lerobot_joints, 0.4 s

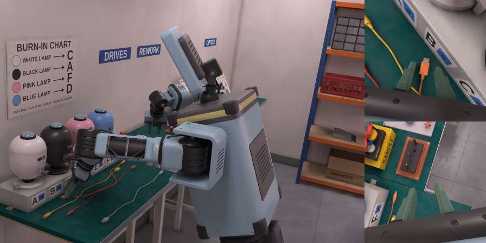R joints 125 62 -104 118 -110 97 -63, 474 -378 182, 22 -40 -89, -88 -48 0, 34. L joints 110 16 -114 82 -118 77 -64, 599 144 30, 38 33 -86, 65 -76 0, 35. Torso joints 445. Base. Camera -322 1352 807, 34 -90 -28, -92 -38 10
{"right_j1.pos": 124.9, "right_j2.pos": 61.6, "right_j3.pos": -104.3, "right_j4.pos": 118.4, "right_j5.pos": -110.1, "right_j6.pos": 97.1, "right_j7.pos": -63.1, "right_grip.pos": 31, "left_j1.pos": 110.4, "left_j2.pos": 16.1, "left_j3.pos": -114.4, "left_j4.pos": 82.0, "left_j5.pos": -117.7, "left_j6.pos": 76.5, "left_j7.pos": -63.7, "left_grip.pos": 32, "t1.pos": 444.7, "forward.pos": 0.0, "left.pos": 0.0, "turn_left.pos": 0.0}

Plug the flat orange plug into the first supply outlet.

{"right_j1.pos": 125.0, "right_j2.pos": 61.6, "right_j3.pos": -104.3, "right_j4.pos": 118.5, "right_j5.pos": -110.1, "right_j6.pos": 97.1, "right_j7.pos": -63.1, "right_grip.pos": 31, "left_j1.pos": 109.0, "left_j2.pos": 15.9, "left_j3.pos": -115.0, "left_j4.pos": 80.6, "left_j5.pos": -118.9, "left_j6.pos": 74.8, "left_j7.pos": -64.2, "left_grip.pos": 32, "t1.pos": 444.7, "forward.pos": 0.0, "left.pos": 0.0, "turn_left.pos": 0.0}
